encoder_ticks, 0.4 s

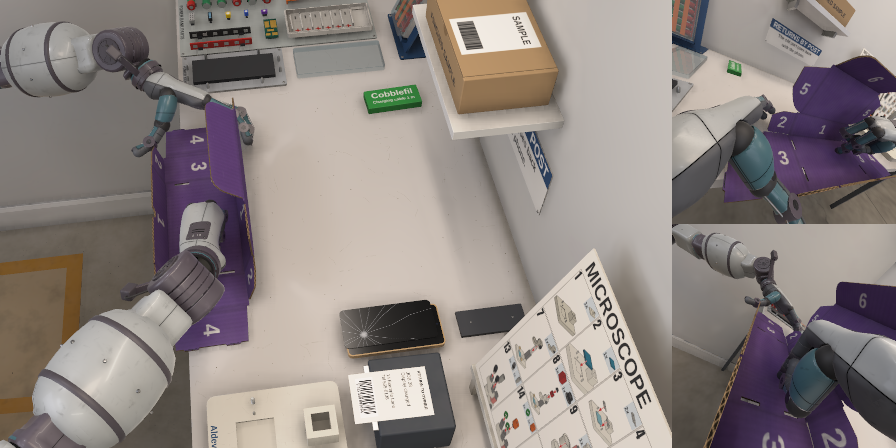R joints 102 39 -77 90 111 -39 -51, 804 12 17, 16 36 -92, 15 91 38, 0, tips 30 54 100, 25 62 154, 8 55 93. L joints 54 43 -14 101 82 -51 33, 779 219 25, 1 -85 -53, -100 -1 -1, 119, tips 21 45 130, 30 -160 131, 6 -160 131. Torso joints 327. Base. Camera 893 -789 1132, 9 59 -81, 99 -15 0
3212,2496,1175,3075,3311,1608,1466,0,30,54,100,25,62,154,8,55,93,2667,2532,1889,3195,2980,1462,2420,119,21,45,130,30,-160,131,6,-160,131,327,0,0,2048

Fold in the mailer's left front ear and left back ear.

3209,2492,1170,3071,3308,1608,1465,0,30,55,99,24,68,155,8,54,94,2670,2531,1887,3194,2978,1461,2423,119,21,32,141,30,-147,143,6,-148,143,327,0,0,2048
